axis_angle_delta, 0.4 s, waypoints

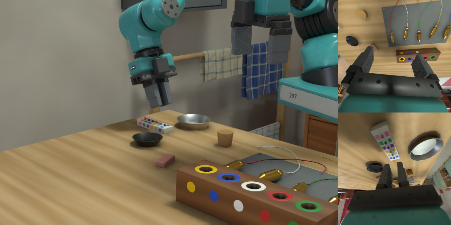R 702 0 69, -7 39 -92, -99 -10 3, 16. L 667 303 228, 0 0 -100, 0 100 0, 94. Camera 1302 1100 395, -47 -84 -27, -87 49 2

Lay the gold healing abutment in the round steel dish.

right position: 0.4 0.7 -1.4; rotation: 0.25 -0.20 0.95 7.7
